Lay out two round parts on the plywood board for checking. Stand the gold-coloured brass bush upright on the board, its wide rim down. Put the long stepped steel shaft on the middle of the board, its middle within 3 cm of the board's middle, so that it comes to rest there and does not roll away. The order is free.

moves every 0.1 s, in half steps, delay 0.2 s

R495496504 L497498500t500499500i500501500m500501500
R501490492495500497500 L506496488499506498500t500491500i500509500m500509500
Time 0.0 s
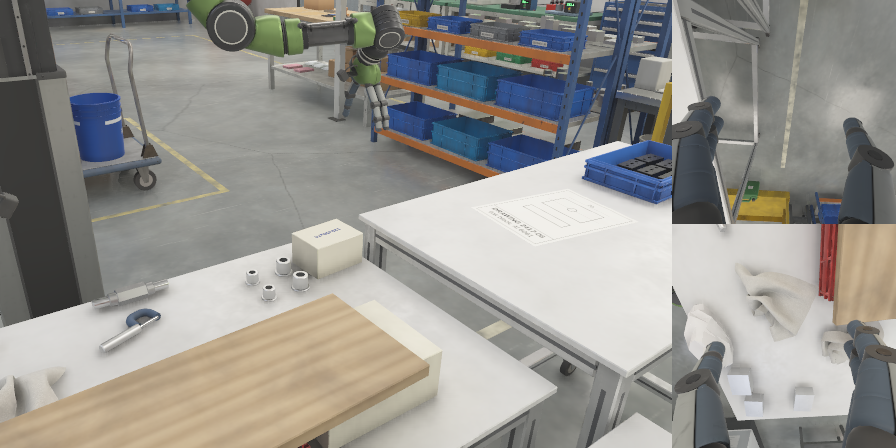C526 R386602397500600500558500418126t500425646i512574647m488574647e345516445 L516601609500600500443500582126t500575645i512426647m488426647e440543581

R514480473490502490500 L516494469499516496500t500488500i500512500m500512500
R527462453484502487500 L530492438498530494500t500489500i500511500m500511500
R534444437479502483500 L539490405497544492500t500489500i500511500m500511500
R538428429479502483500 L543488377495554494500t500489500i500511500m500511500
R537418427479502483500 L539486359493558495500t500489500i500511500m500511500
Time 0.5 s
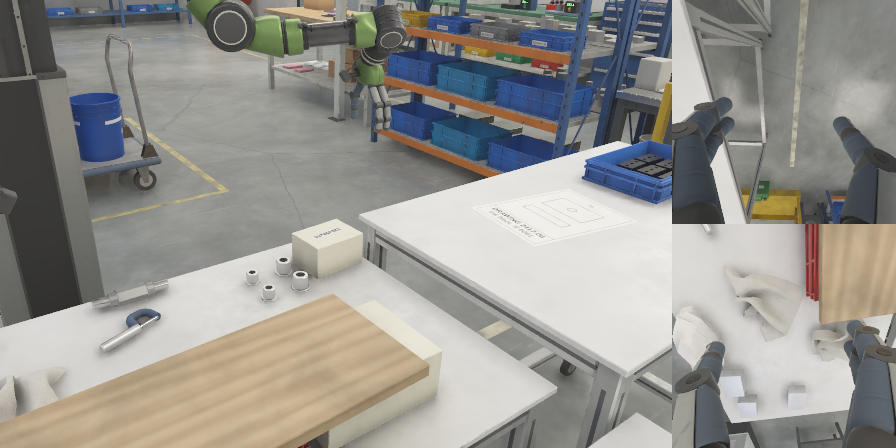C526 R389599392504600495557493418126t500425646i512574647m488574647e345515445 L519601603502600499451502587106t500562646i512439647m488439647e440543579

R535408429479504483500 L532482350493560495500t500489500i500511500m500511500
R533404433480504485500 L524482346495562497500t500489500i500511500m500511500
R530400435480504485500 L515482345495562497500t500489500i500511500m500511500
R527396438482502486500 L508482343496562498500t500489500i500511500m500511500
R522394441483502485500 L498480343496560498500t500497500i500503500m500503500
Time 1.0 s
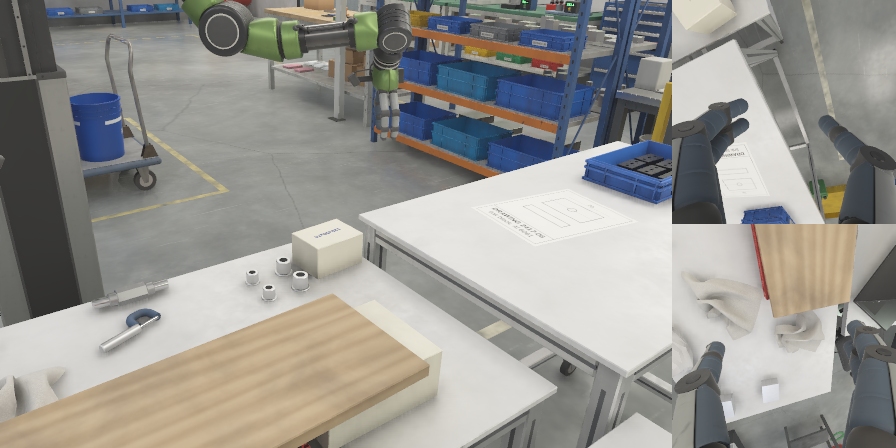C526 R398582377515597480553475419126t500425646i512574647m488574647e346508441 L527598575503600495489506599072t500545646i512456647m488456647e440544569

R519394444483502485500 L490480342497560500500t500487498i500510499m500510499
R516394446484502487500 L483480343497560500500t500497499i500503499m500503499
R514396450483502488500 L475480343499562498500t500488497i500510498m500510498
R511404459487502490500 L468480344499562498500t500503500i500499500m500499500
R506422469488502492500 L460478346499562498500t500504501
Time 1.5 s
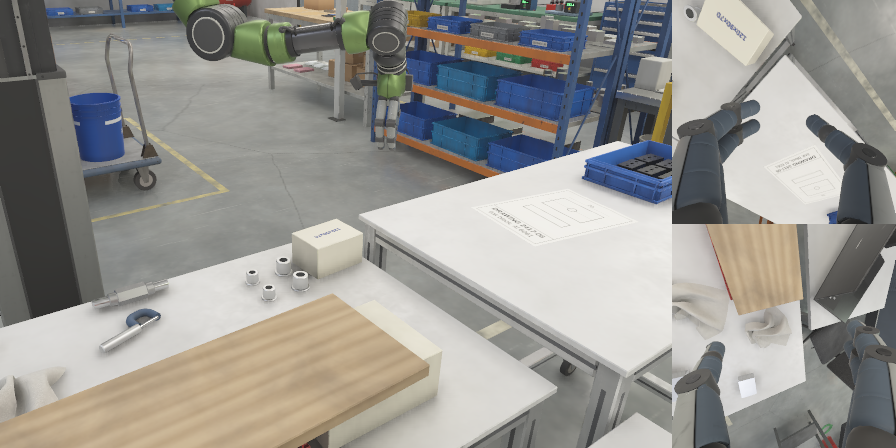C526 R404562364523592469549462422126t500425646i512574647m488574647e347500438 L526595543501600492531507595049t500533645i512467646m488467646e438544557

R502444480492502493500 L454478348500560500500i500496501m500496501
L448478350502560499500t500502501
R498484497 L442478352502560499500
L433478354503562498500
L425478358503562498500
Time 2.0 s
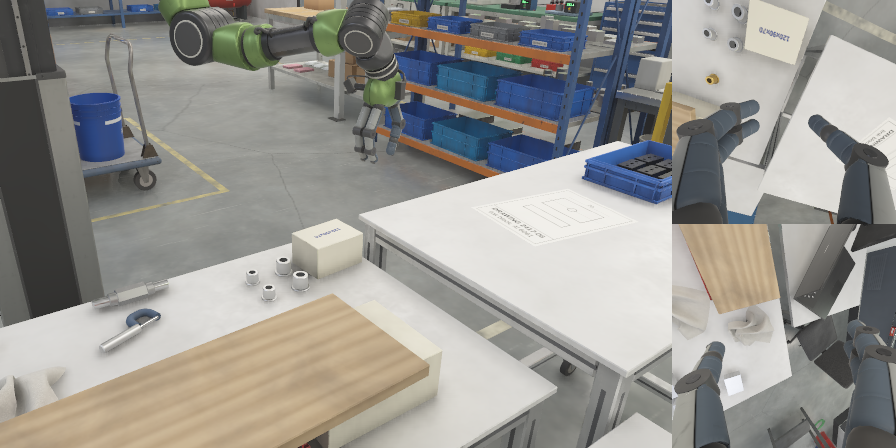C526 R406550359527589463546454424126t500425646i512574647m488574647e347495436 L518591512498600493567507574052t500535646i512466646m488466646e433545546

L421476361503562498500
R494498505 L416476365503560498500
L411476372503558495500
L412478383503556495500
L416480398503550495500
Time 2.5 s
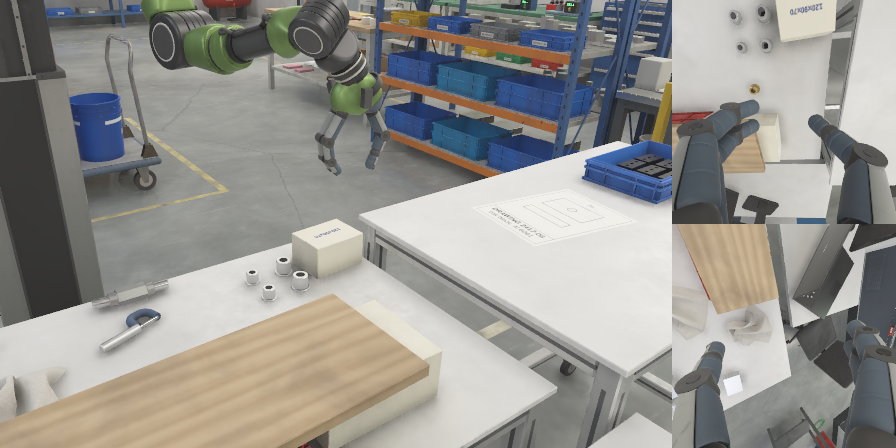C526 R406549358527589463546454424126t500425646i512574647m488574647e347495436 L504587484497600497592504540052t500535646i512466647m488466647e425545537

L430482418503542498500
L445486437503532498500
L462490459502522499500
L477494477
hold
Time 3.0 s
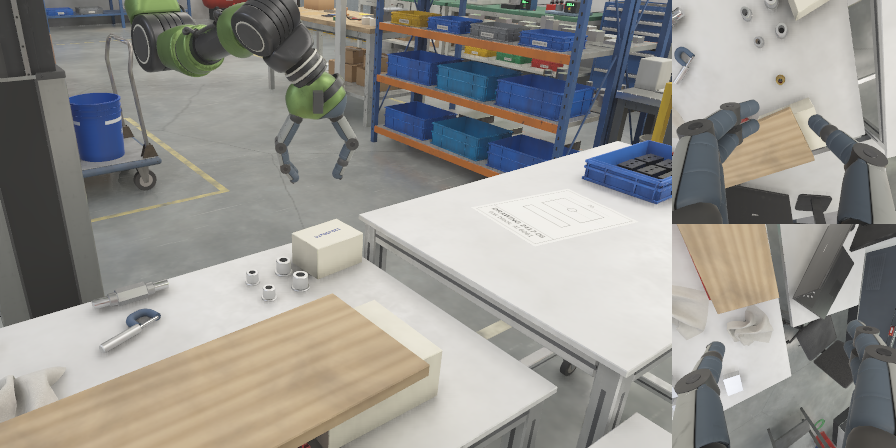C526 R405549358527589463546454424126t500425646i512574647m488574647e347495436 L490584466500600500599500510052t500535646i512466647m488466647e418545530

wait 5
L498498504
L498496504
hold
hold
hold
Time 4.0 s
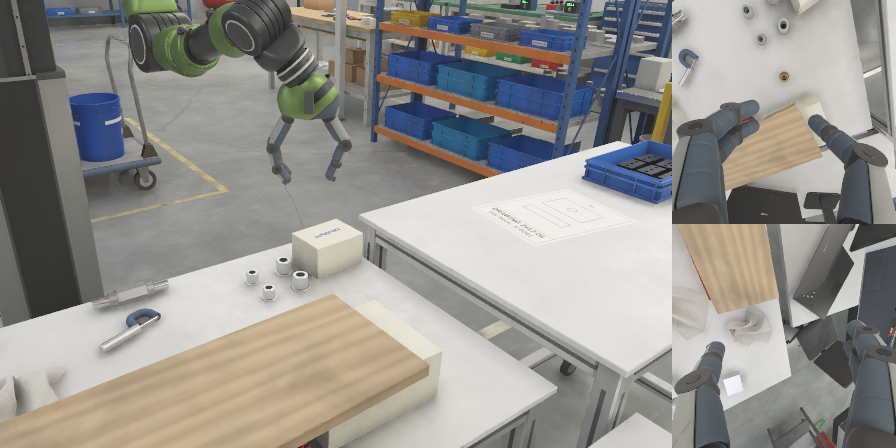C526 R406549358527589463546454424126t500425646i512574647m488574647e347495436 L488583464500600500600500507052t500535646i512466647m488466647e417545529

hold
R495502507 L497502502
R495510507e503500498 L497510502e502510496
R495522507e503512498 L497524502e502522496
R495534504e503526498 L498536501e502536496
R495546504e503536498 L498548501e502546496
R495560504e503542498 L498560501e503552498
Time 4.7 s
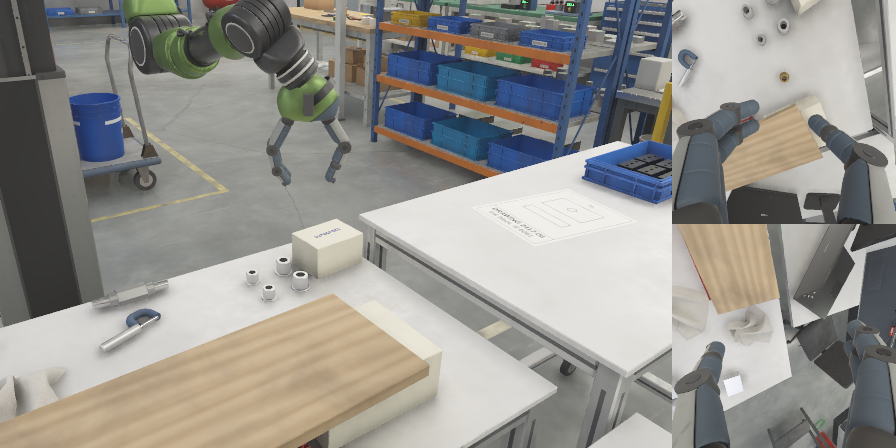C526 R405551358527589463546454424126t500425646i512574647m488574647e347496436 L488585464500600500600500507052t500535646i512466647m488466647e417547530

R497564505e503544498 L498564501e502554499
R497564505e503544498 L498564501e502554499
R497560505e503544498 L498560504e503554498
R497556505e503544498 L498558504e503554498
R497552505e503546498 L498554504e503554498
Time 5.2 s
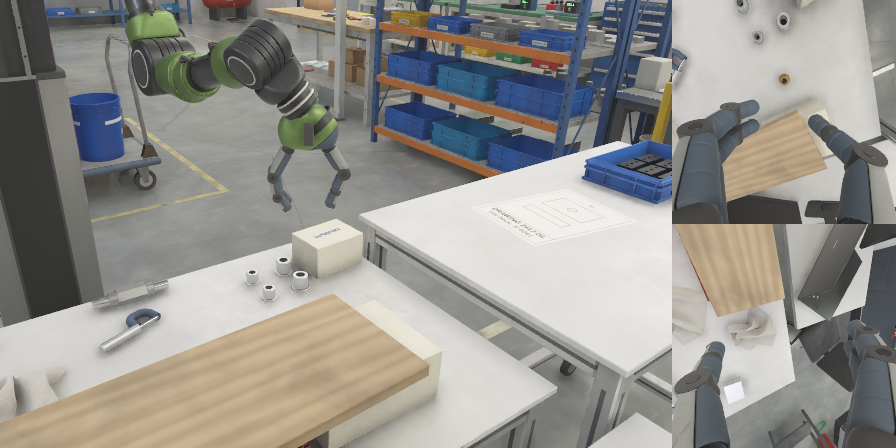C526 R406563358527589463546454424126t500425646i512574647m488574647e347507436 L488596464500600500600500507052t500535646i512466647m488466647e417557530

R497552505e503546498 L498554501e503554495
R497556505e503548498 L498556501e503554495
R494558505e503548498 L498558501e502554496
R494556505e502546499 L498554501e502554496
R494554505e502546499 L498554501e502554496
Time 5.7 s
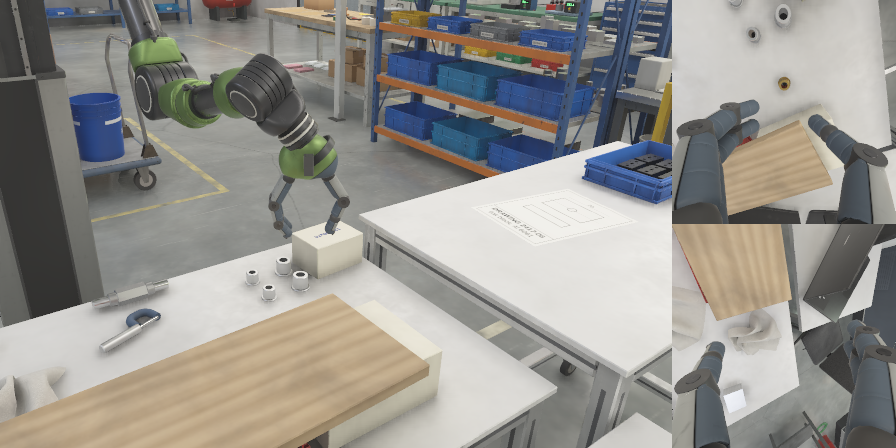C526 R406574358527589463546454424126t500425646i512574647m488574647e347518436 L488608464500600500600500507052t500535646i512466647m488466647e417569530

R497554505e503546498 L498554501e502554496
R497556505e503546498 L498556501e502556496
R497558505e503548498 L498558501e502556496
R497556505e503548498 L498556501e503556498
R497554505e502548499 L498556501e503556498
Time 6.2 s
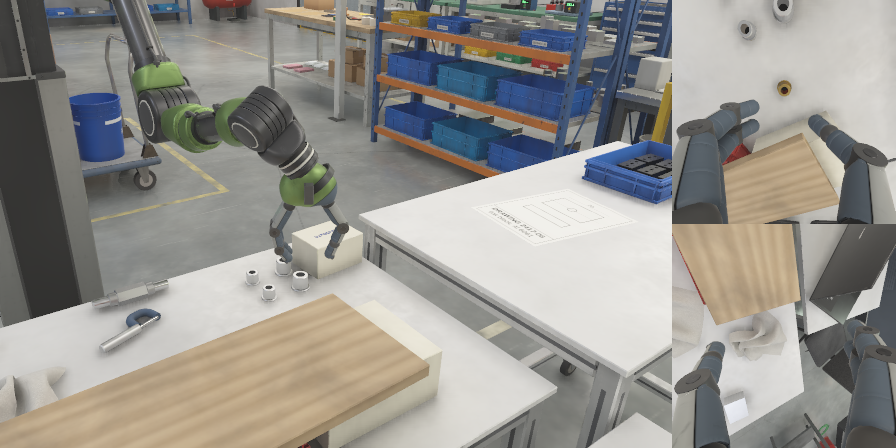C526 R405586358527589463546454424126t500425646i512574647m488574647e347530436 L488619464500600500600500507052t500535646i512466647m488466647e417580530

R497554505e502548499 L498556501e503556498
R495556504e502548499 L497556502e503556498
R495556504e502548499 L497556502e503556498
R495550504e502548499 L498550501e502554496
R497540505e503542498 L498540501e503550495
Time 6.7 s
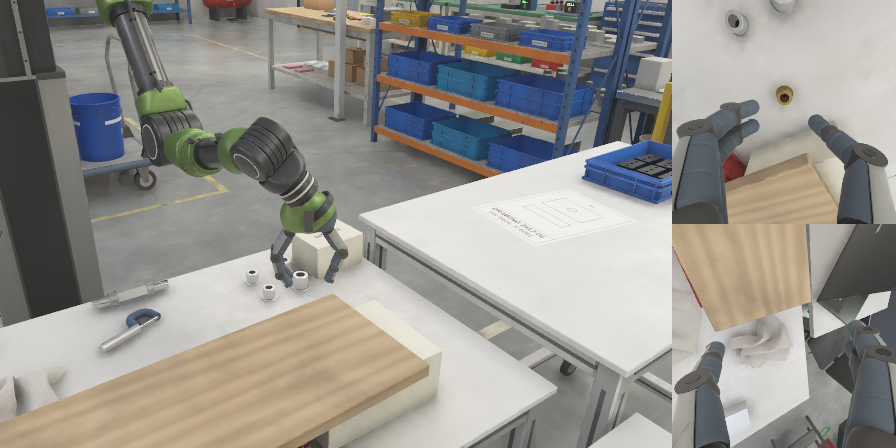C526 R406597358527589463546454424126t500425646i512574647m488574647e347541436 L488631464500600500600500507052t500535646i512466647m488466647e417592530

R497526505e503528498 L498528501e503536495
hold
hold
hold
hold
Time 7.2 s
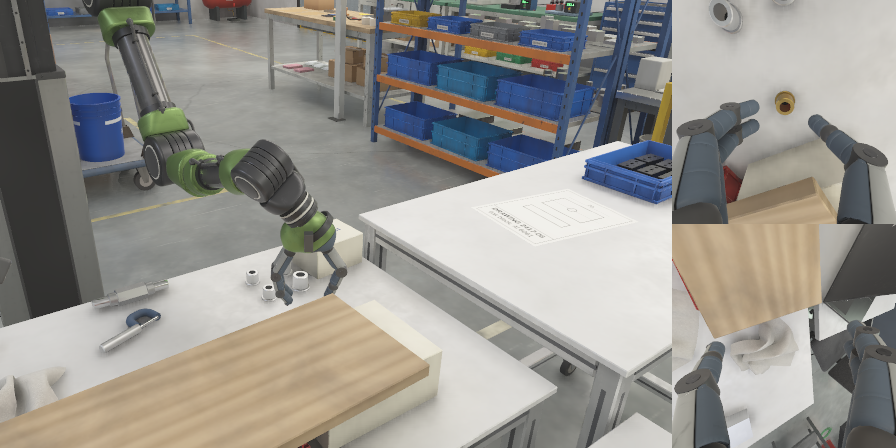C526 R406605358527589463546454424126t500425646i512574647m488574647e347551436 L488639464500600500600500507052t500535646i512466647m488466647e417602529

L504514502t500496500i500504500m500504500
L507530502t500494499
L507546502t500497500i500503500m500503500
L505554503t500492498i500506499m500506499
L502550503499500498500t500485496i500512497m500512497
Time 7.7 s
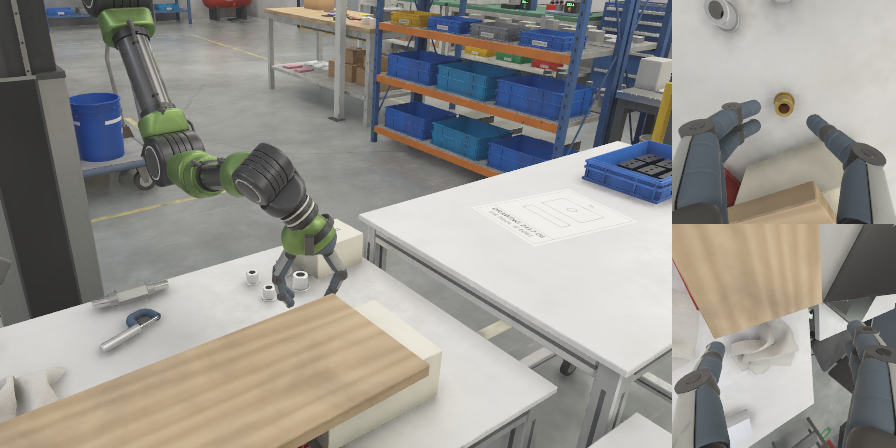C526 R405605358527589463546454424126t500425646i512574647m488574647e347551436 L488641464500600500600500507047t500532645i512468647m488468647e417602529

L500542503t500501500i500500501m500500501
Li500496501m500496501
L498512501
L498504501
hold
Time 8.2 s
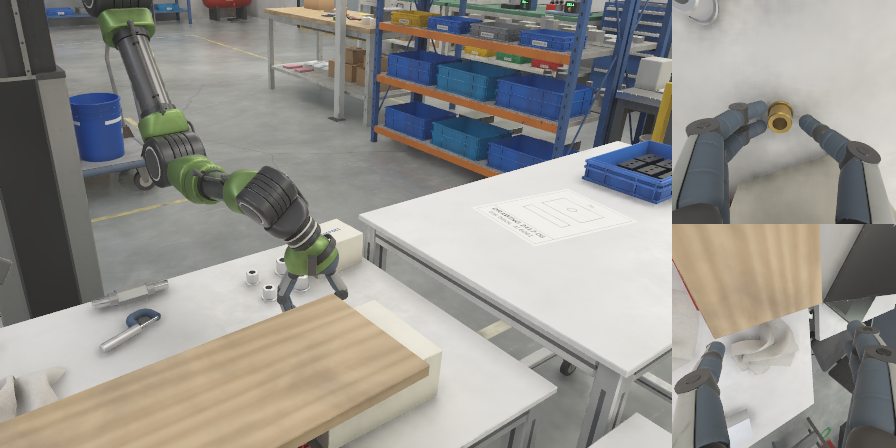C526 R406605358527589463546454424126t500425646i512574647m488574647e347551436 L489650464500600500600500507038t500527644i512473646m488473646e417603531

hold
hold
Lt500496500i500505500m500505500
hold
Lt500496500i500505500m500505500
Lt500496500i500505500m500505500
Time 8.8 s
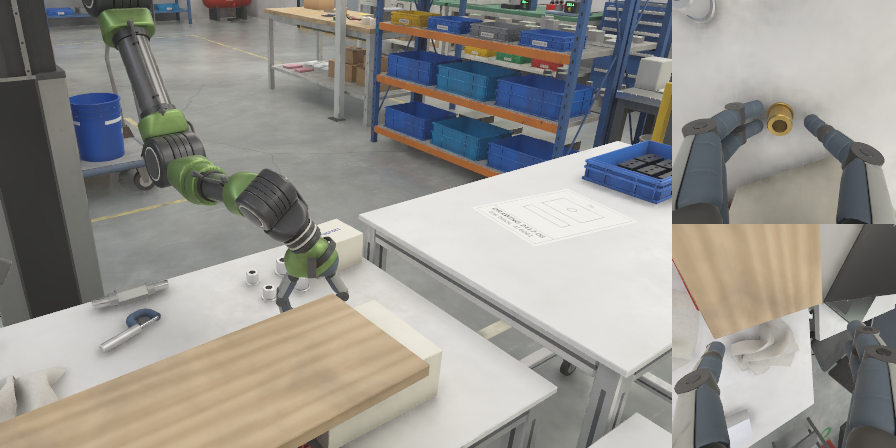C526 R406605358527589463546454424126t500425646i512574647m488574647e347551436 L489651464500600500600500507042t500530645i512471647m488471647e417603531

Lt500496500i500505500m500505500
Lt500496500i500505500m500505500
Lt500496500i500505500m500505500
Lt500496500i500505500m500505500
Lt500496501i500505500m500505500
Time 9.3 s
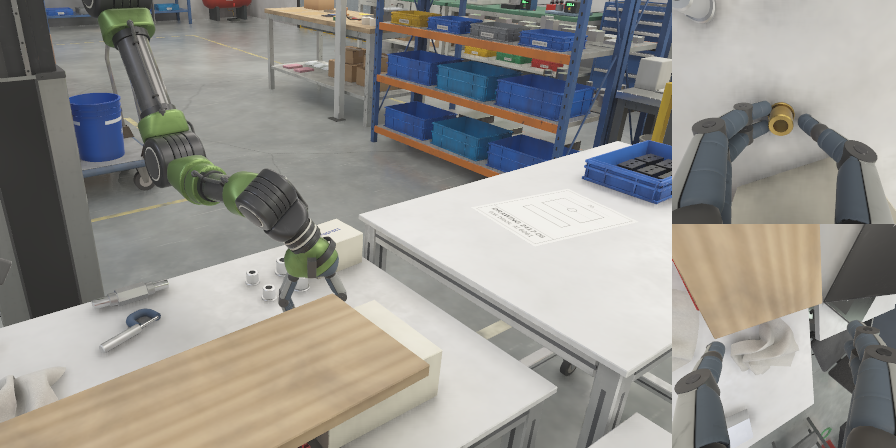C526 R406605358527589463546454424126t500425646i512574647m488574647e347551436 L489651464501600500600500507027t500523645i512479646m488479647e417603531

Lt500501500i500505500m500501500
Lt500499500i500501500m500501500
Lt500493497i500504498m500506498
Lt500487495i500508496m500510496
Lt500488496i500508497m500509497
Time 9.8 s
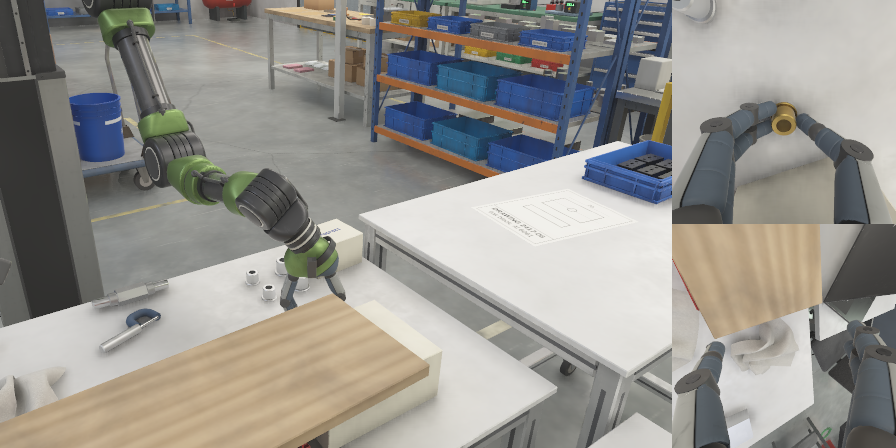C526 R405605358527589463546454424126t500425646i512574647m488574647e347551436 L489651464501600500600499507022t500522646i512484647m488482647e417603531

Lm500509497
Lt500490497i500506498
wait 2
L498478501
L497452500
L498420491498502501500
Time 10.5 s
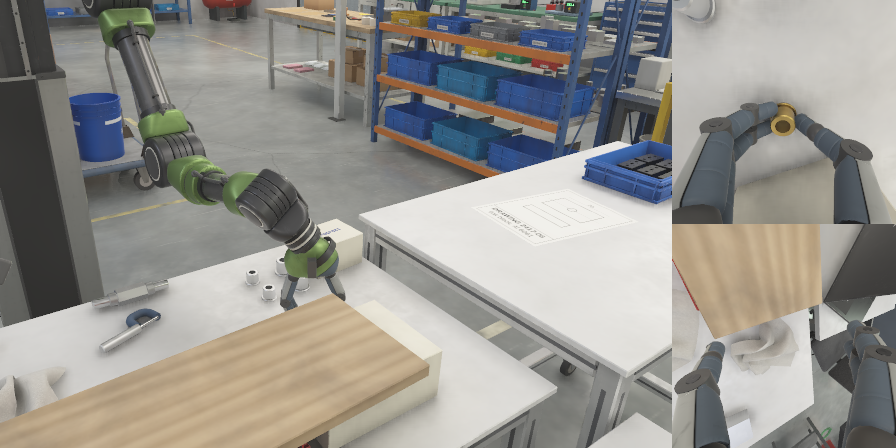C526 R406605358527589463546454424126t500425646i512574647m488574647e347551436 L489651464500600500600500507018t500519645i512485646m488482647e417603531

L498396484500506500500
L497382467500510500500t500489496i500508498m500511496
L496380450500514500500t500487495i500509497m500512495
L494390428500520500500t500485494i500510496m500513495
L493402411500526500500
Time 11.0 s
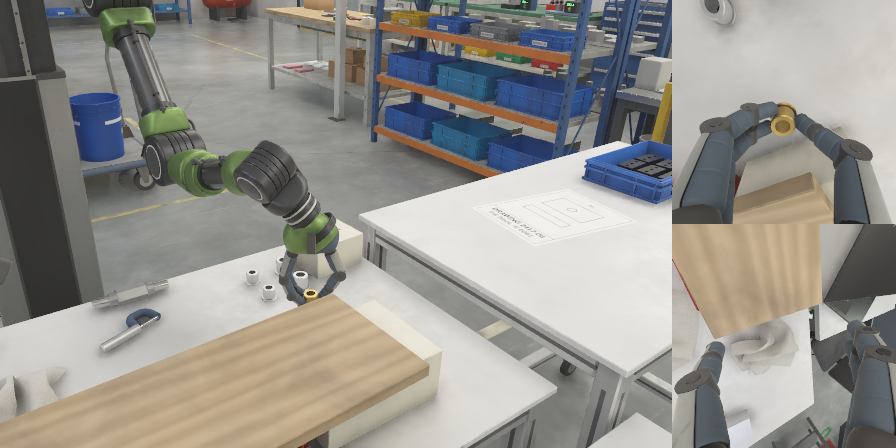C526 R406605358527589463546454424126t500425646i512574647m488574647e347551436 L489636462501600500600499504018t500519645i512485646m488482647e418600528

L492422394500532500500t500486495m500514495
L492440384500536500500i500509497
L490458375500538500500
L490476375498538501500
L491502389497532500500
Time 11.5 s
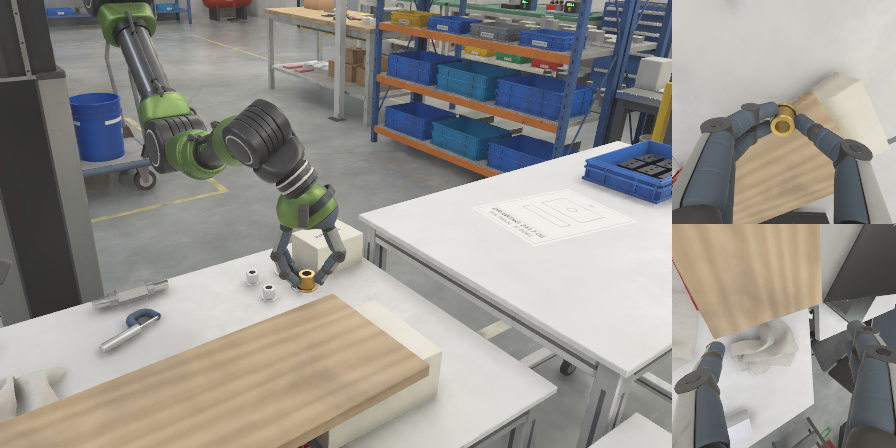C526 R406605358527589463546454424126t500425646i512574647m488574647e347551436 L488619444500600500599500486018t500519644i512485646m488482646e423588515

L492526412497526500500
L495542445
L496544472
L498532491497504500500
hold
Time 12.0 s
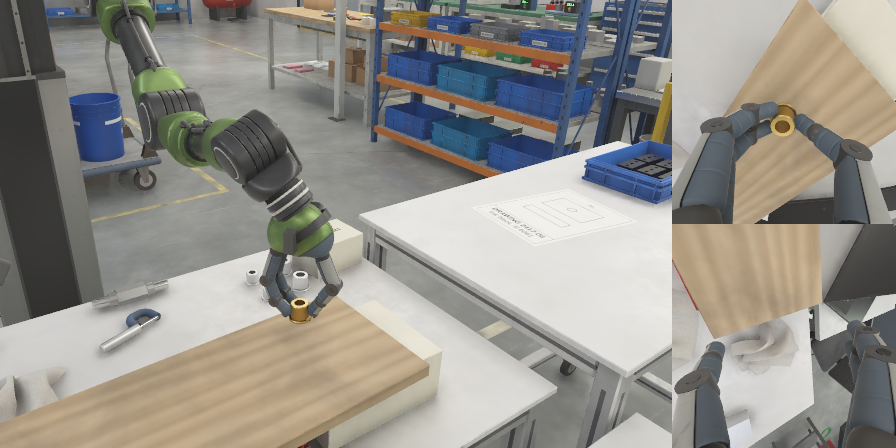C526 R406606358527589463546454424126t500425646i512574647m488574647e347551436 L487619423500600500594500466018t500519644i512485646m488482646e425573503

hold
hold
hold
hold
L497500502
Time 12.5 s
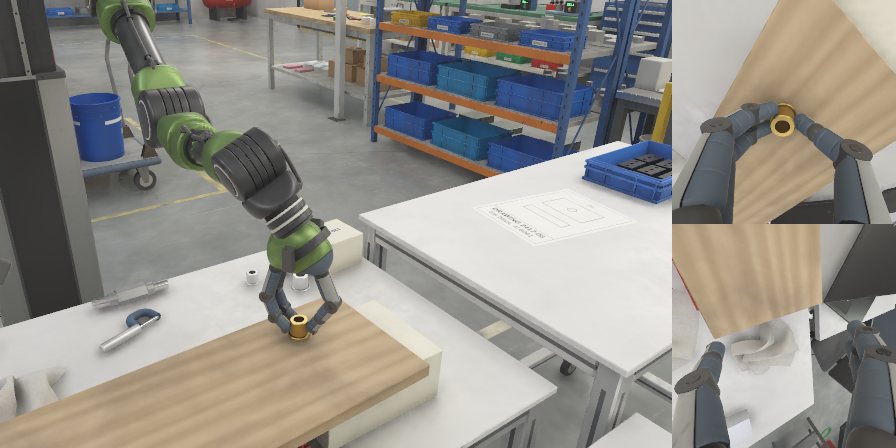C526 R405605358527589463546454424126t500425646i512574647m488574647e347551436 L487624421500600499593500464018t500519644i512485646m488482646e425573503

L497502502
L497504502
L498504504
L498504504
L498504504
L498506504
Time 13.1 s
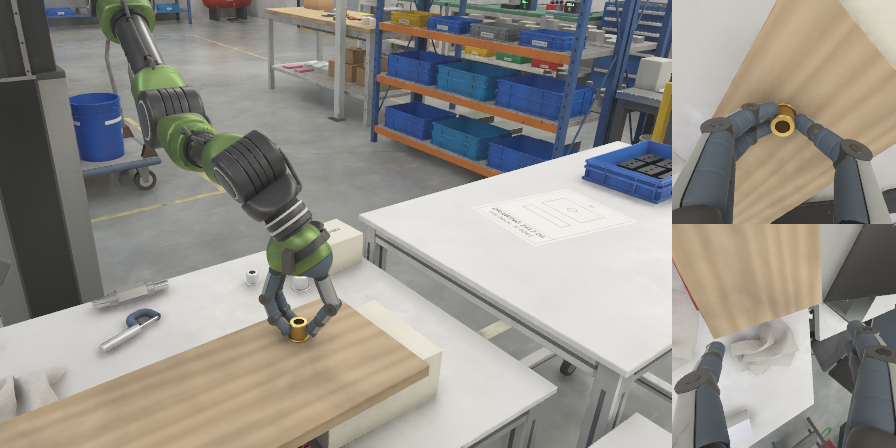C526 R406605358527589463546454424126t500425646i512574647m488574647e347551436 L487625421500600499593500464018t500519644i512485646m488483646e425573503

L498498504
hold
hold
hold
hold
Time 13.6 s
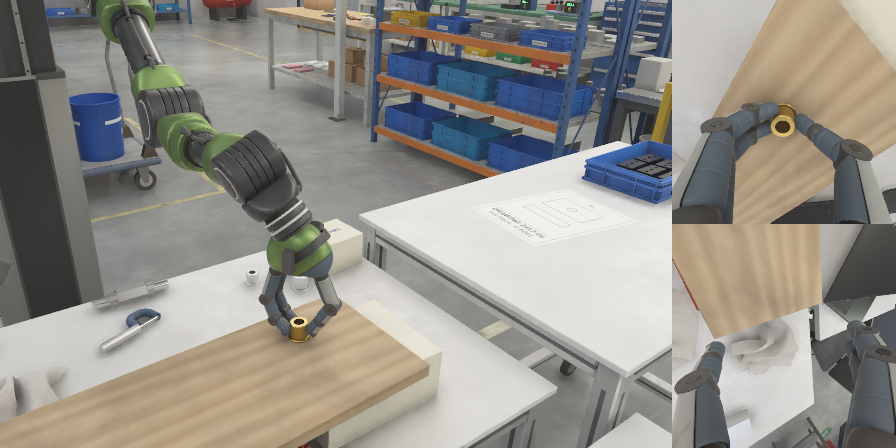C526 R405606358527589463546454424126t500425646i512574647m488574647e347551436 L487625421500600499593500465017t500519644i512485646m488483646e425573503

hold
L498496504t500491497i500506498m500509497
Lt500498499i500501499m500502499
L500494503t500501500i500499500m500499500
L500490503t500502500i500498500m500498500
L498474501t500503500i500497500m500497500
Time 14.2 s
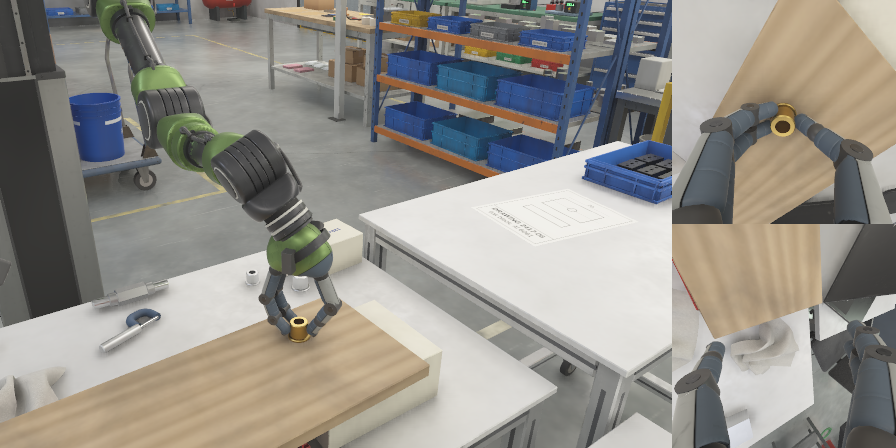C526 R406605358527589463546454424126t500425646i512574647m488574647e347551436 L487625421500600499593500465019t500520644i512485646m488482647e425573503

L495456504t500505500i500493500m500494500
L481436515500504497500t500514501i500484501m500486500
L461428531500508497500t500513501i500483501m500486500
L431448552499514496500
L408480570498518494500t500504500
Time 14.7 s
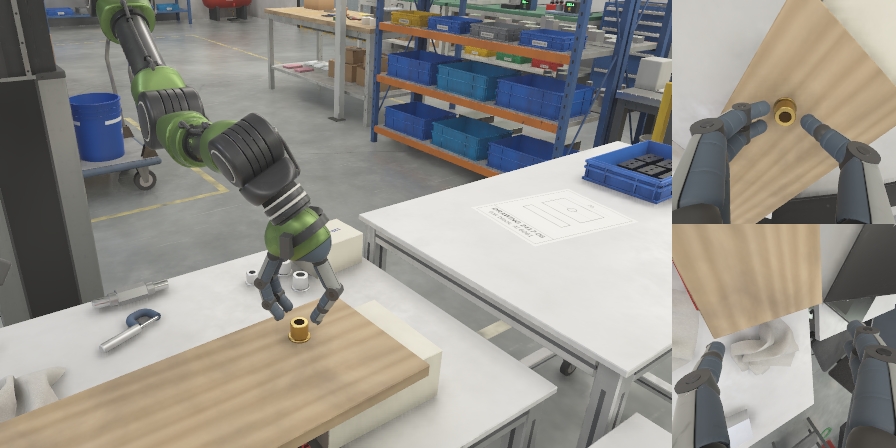C526 R406606358527589463546454424126t500425646i512574647m488574647e347551436 L486618422501600499593499464040t500530645i512474647m488472647e425573503

L394510582498520494500t500502500
L387524587498522494500
L386532588498522494500
L384534589498522494500
L386536588498522494500
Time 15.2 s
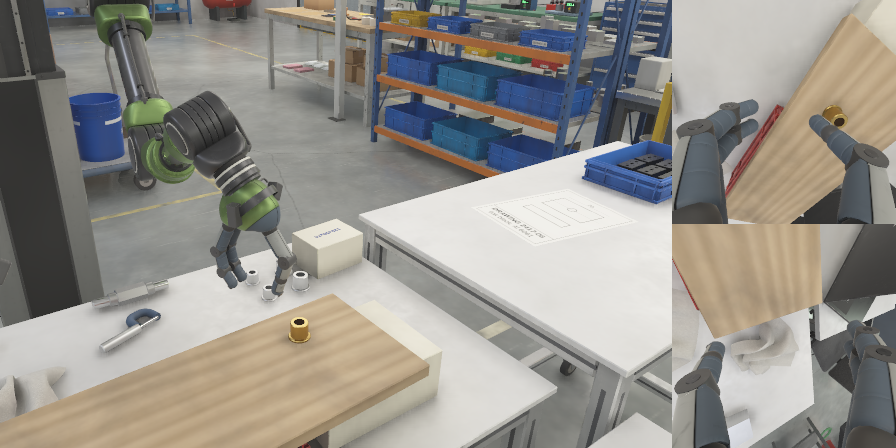C526 R405605358527589463546454424126t500425646i512574647m488574647e347551436 L468615435505600497588494453054t500536645i512465647m488465647e414593515

L386538588498522494500
L387540587498522494500
L389542588498522494500
L389542585496522495500
L390542587495522494500
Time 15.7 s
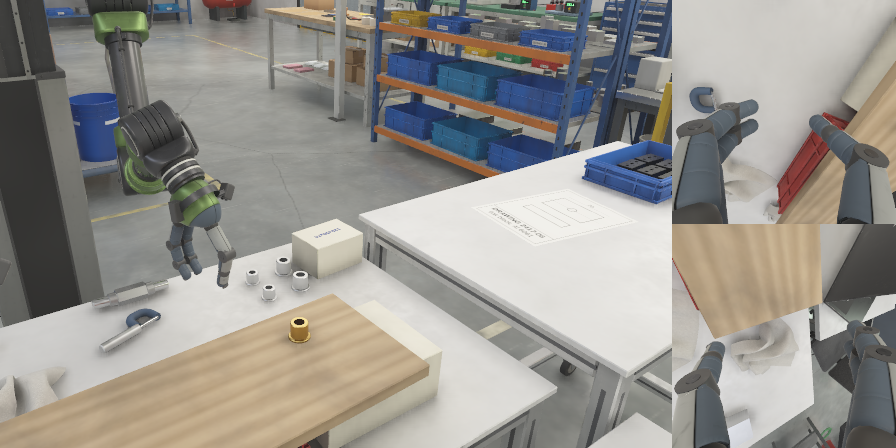C526 R405605358527589463546454424126t500425646i512574647m488574647e347551436 L445623452509599493579489440055t500536645i512465647m488465647e399610535

L390540587495522494500
L390540587495522494500
L389540585495522497500
L391542584495522497500
L401538578495520497500
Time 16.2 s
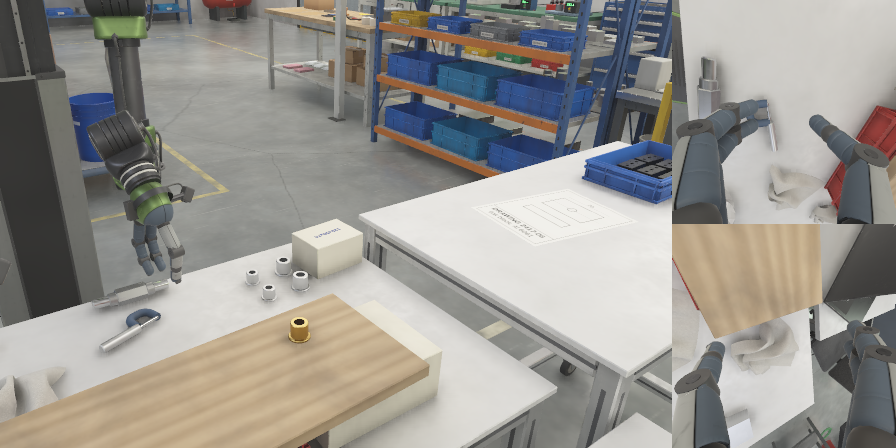C526 R405605358527589463546454424126t500425646i512574647m488574647e347551436 L424631469512599488569483429055t500536645i512465647m488465647e387618560

L412534570495518497500
L429526556496514498500
L445520543499510498500
L466512527
L483506514500504500500
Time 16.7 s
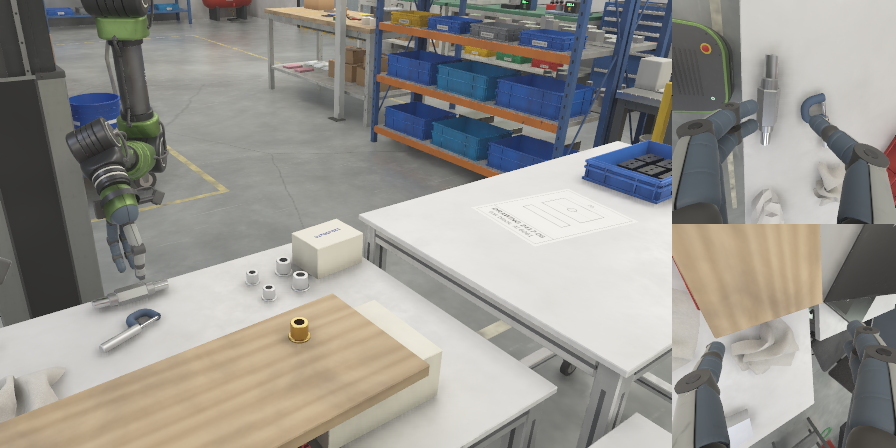C526 R405605358527589463546454424126t500425646i512574647m488574647e347550436 L405638483513598483559479422055t500536645i512465647m488465647e383618585

L492502506
hold
hold
hold
L500514497t500498500i500502500m500502500
L502530493498500501500t500492499i500506499m500506499
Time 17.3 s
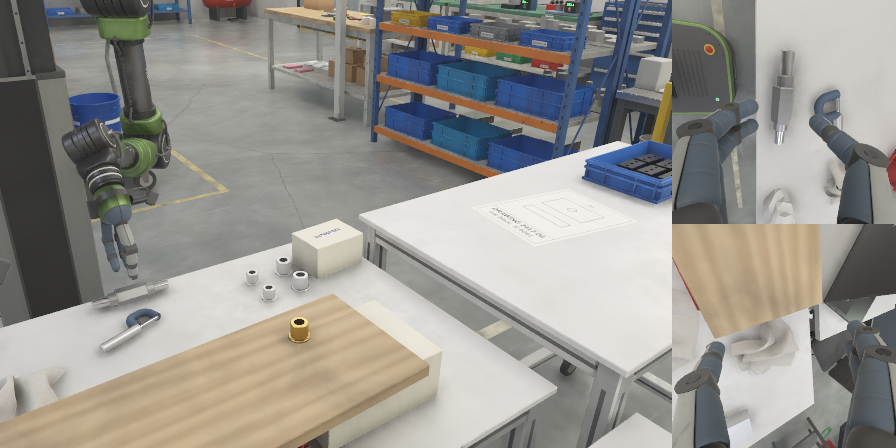C526 R405605358527589463546454424126t500425646i512574647m488574647e347550436 L402639485513598483557479421055t500536645i512465647m488465647e383617590

L504544492t500497500i500503500m500503500
L505550491t500501500i500501500m500501500
L504546492t500503500i500499500m500499500
L503538495i500499500m500499500
L502524496
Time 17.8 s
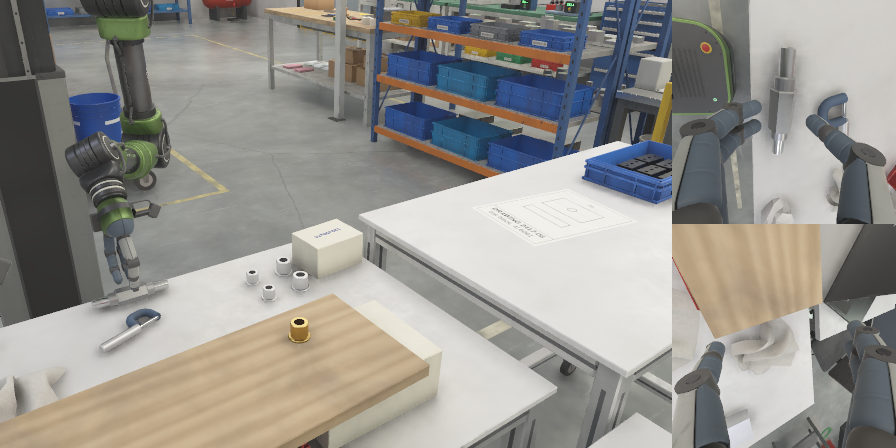C526 R405605358527589463546454424126t500425646i512574647m488574647e347550436 L403646483512598483557479421048t500533645i512468647m488468646e383617591

hold
hold
hold
hold
hold
L500502503
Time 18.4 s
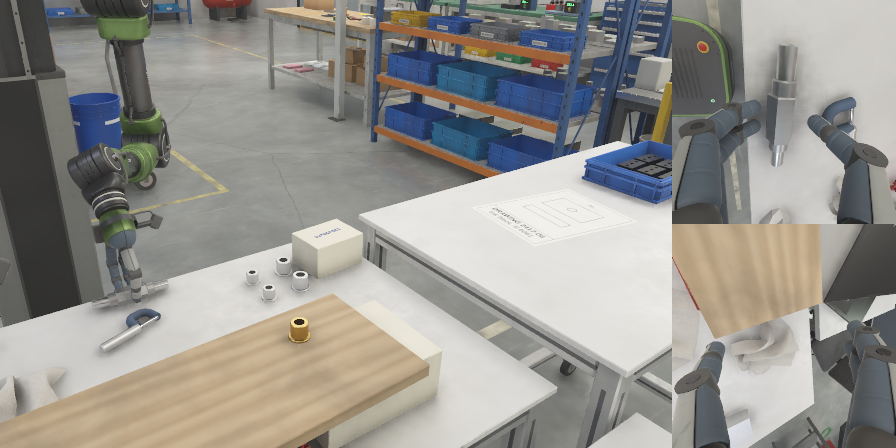C526 R405605358527589463546454424126t500425646i512574647m488574647e347550436 L404650482512598482557479421050t500534645i512467647m488467646e383617591

L500504503
L500506503
L498506501
L498498501
hold
Li500498500
hold
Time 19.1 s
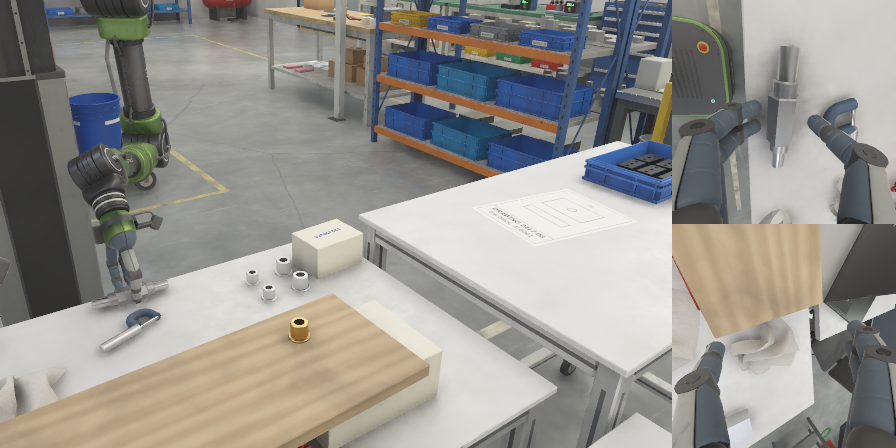C526 R405605358527589463546454424126t500425646i512574647m488574647e347550436 L404651483512598483557479421050t500534645i512468646m488468646e383617591

Li500499500
hold
Lt500498500i500502500m500502500
Lt500496500i500505500m500505500
Lt500496500
Lt500495500i500505500m500505500
Lt500496500i500505500m500505500
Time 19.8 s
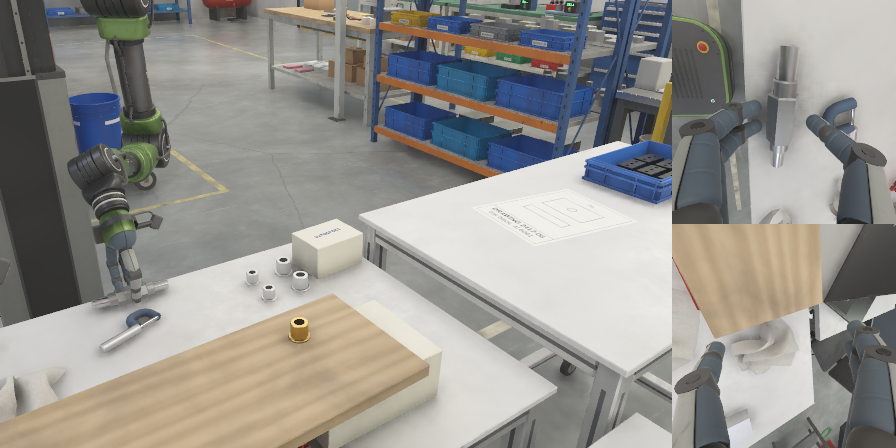C526 R405605358527589463546454424126t500425646i512574647m488574647e347550436 L404651483512598482557479421045t500532645i512469646m488470646e383617591

Lt500496500i500505500m500505500
Lt500496500i500505500m500505500
Lt500496500i500505500m500499500
Lt500496500i500499500m500499500
Lt500496500i500499500
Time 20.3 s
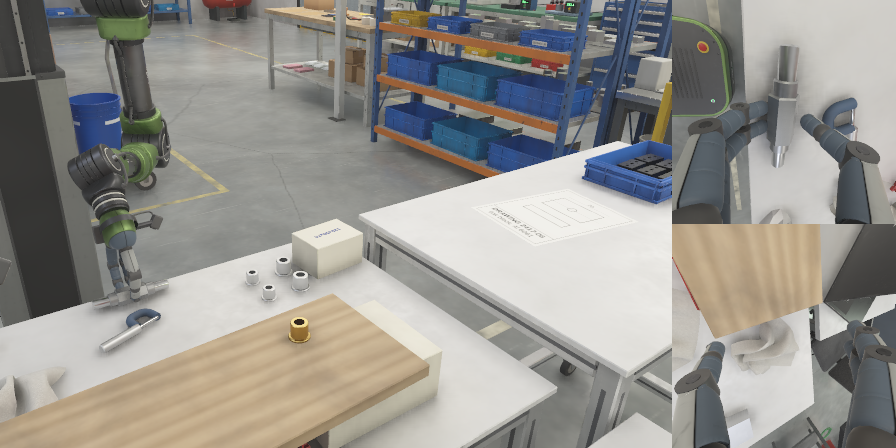C526 R405605358527589463546454424126t500425646i512574647m488574647e347550436 L404651483512598482557479421033t500526645i512476647m488476647e383617591

Lt500496500
Lt500496500
Lt500496500
Lt500501500
Lt500493497i500507498m500507498
Lt500484493i500515496m500514496
Lt500477489i500521493m500520493
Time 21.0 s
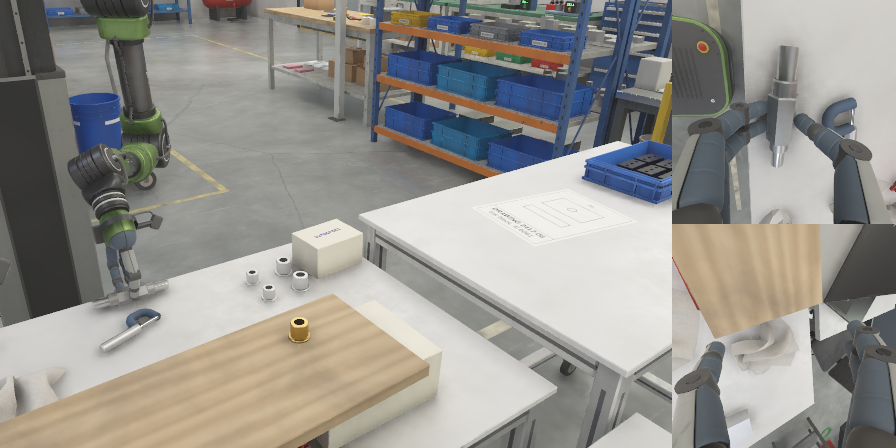C526 R405605358527589463546454424126t500425646i512574647m488574647e347550436 L404651483512598482557479421029t500520645i512475647m488474647e383617591

hold
Lm500519494
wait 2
L502474499
L505446493
L517416474
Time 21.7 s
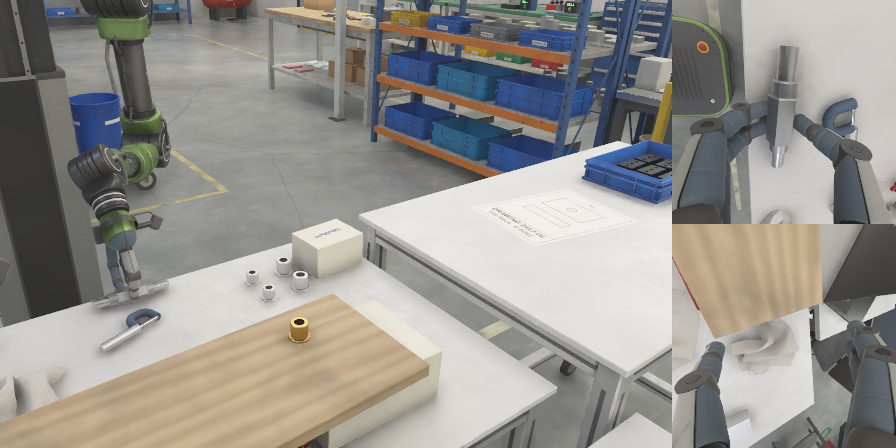C526 R405605358527589463546454424126t500425646i512574647m488574647e347550436 L404651483512598483557479421023t500517644i512477646m488477646e383617591

L530396451
L547396424
L558406406
L568420393
L573432386
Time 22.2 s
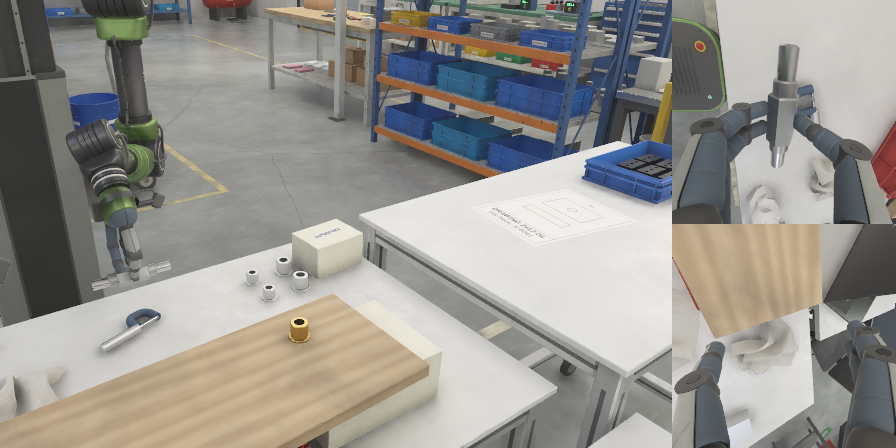C526 R405605358527589463546454424126t500425646i512574647m488574647e347550436 L409635474512598482557479421023t500517644i512477646m488477646e383619580

L576440384499498498500
L578446382
L578450379
L580454378
L581460377
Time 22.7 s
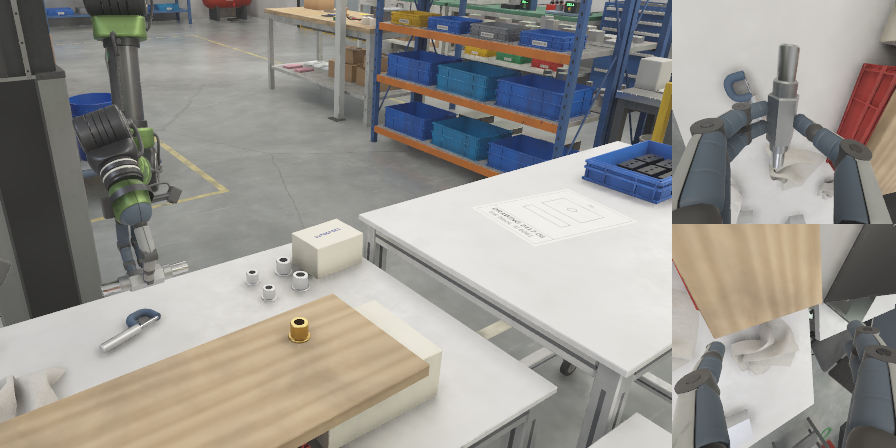C526 R405606358527589463546454424126t500425646i512574647m488574647e347551436 L424623451512598483558479421023t500517644i512477646m488477646e388616550

L580466375
L580470375
L580474375497498500500
L580476375
L580480375
